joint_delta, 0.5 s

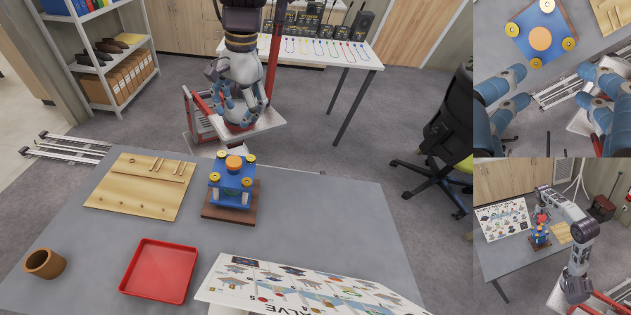R joints 29 1 99 0 81 126, 685 -205 1122, 0 0 -100, -90 -43 0, 52, tips 18 -34 147, 18 34 146, -18 34 146, -18 -34 146. Torso joints 291. Base. Camera 1062 -397 1422, -60 31 -73, 43 90 4

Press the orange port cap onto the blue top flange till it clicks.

done
